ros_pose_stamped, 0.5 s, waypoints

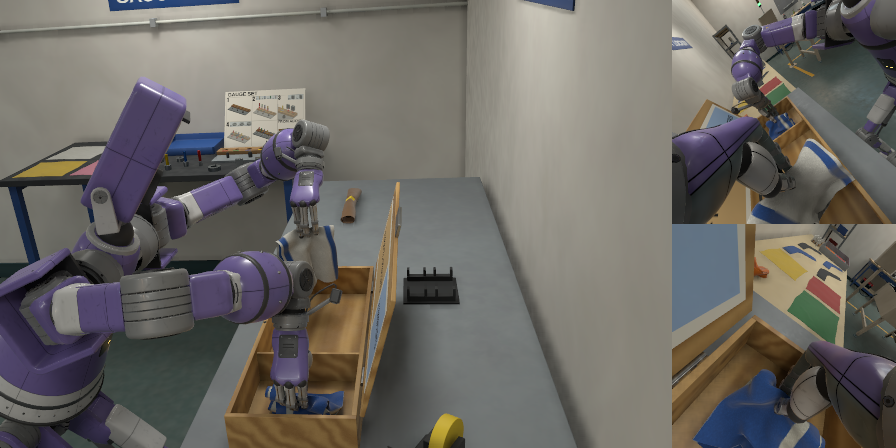R 489 -162 923, 0 21 -98, 1 -98 -21, 0, tips 14 38 124, 19 54 126, 4 52 126, -13 48 122. L 443 218 1098, 0 0 -100, 0 100 0, 0, tips 16 -38 125, 21 -53 126, 5 -50 126, -12 -47 122. Base. Camera 703 -1072 1628, -13 92 -37, 99 12 -6
right_pose: {position: {x: 0.4892, y: -0.1624, z: 0.9231}, orientation: {x: -0.995, y: -0.006, z: 0.001, w: 0.104}}
right_gripper: {position: 0.0003}
right_thumb: {thumb_x: 0.0137, thumb_y: 0.0375, thumb_z: 0.1244}
right_index: {index_x: 0.0186, index_y: 0.0538, index_z: 0.1261}
right_middle: {middle_x: 0.0037, middle_y: 0.0518, middle_z: 0.1257}
right_ring: {ring_x: -0.0129, ring_y: 0.0482, ring_z: 0.1224}
left_pose: {position: {x: 0.4431, y: 0.2175, z: 1.0983}, orientation: {x: 0.001, y: 1.000, z: -0.001, w: 0.002}}
left_gripper: {position: 0.0000}
left_thumb: {thumb_x: 0.0162, thumb_y: -0.0376, thumb_z: 0.1248}
left_index: {index_x: 0.0207, index_y: -0.0526, index_z: 0.1263}
left_middle: {middle_x: 0.0054, middle_y: -0.0505, middle_z: 0.1255}
left_ring: {ring_x: -0.0123, ring_y: -0.0471, ring_z: 0.1219}
base: {forward: 0.0000, left: 0.0000, turn_left: 0.000}

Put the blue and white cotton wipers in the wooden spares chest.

right_pose: {position: {x: 0.4885, y: -0.1602, z: 0.9230}, orientation: {x: -0.996, y: -0.006, z: -0.001, w: 0.087}}
right_gripper: {position: 0.0481}
right_thumb: {thumb_x: 0.0151, thumb_y: 0.0116, thumb_z: 0.1246}
right_index: {index_x: 0.0207, index_y: 0.0830, index_z: 0.1265}
right_middle: {middle_x: 0.0039, middle_y: 0.0810, middle_z: 0.1257}
right_ring: {ring_x: -0.0136, ring_y: 0.0821, ring_z: 0.1234}
left_pose: {position: {x: 0.4431, y: 0.2172, z: 1.0984}, orientation: {x: 0.001, y: 1.000, z: -0.002, w: 0.002}}
left_thumb: {thumb_x: 0.0190, thumb_y: -0.0703, thumb_z: 0.1093}
left_index: {index_x: 0.0189, index_y: -0.0323, index_z: 0.1169}
left_middle: {middle_x: 0.0048, middle_y: -0.0416, middle_z: 0.1210}
left_ring: {ring_x: -0.0123, ring_y: -0.0469, ring_z: 0.1219}
base: {forward: 0.0000, left: -0.0001, turn_left: 0.000}
